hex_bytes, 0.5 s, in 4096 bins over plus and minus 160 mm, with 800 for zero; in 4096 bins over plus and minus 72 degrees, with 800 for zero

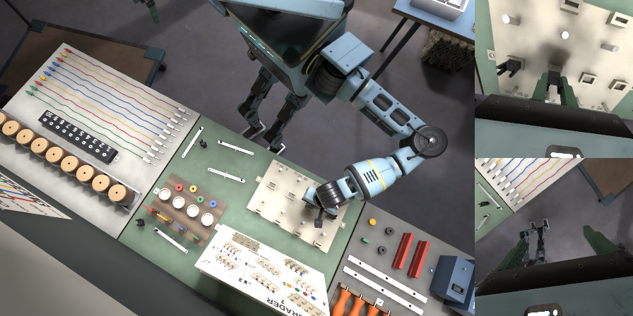R -314 726 765, 0 100 0, -66 0 75, 110. L 282 1042 150, 0 100 0, -87 0 49, 24. Base. Camera 1107, 0 95 31, 100 0 0

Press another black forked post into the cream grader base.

8008008008008008000007FA7F684E800800800FF8800800800
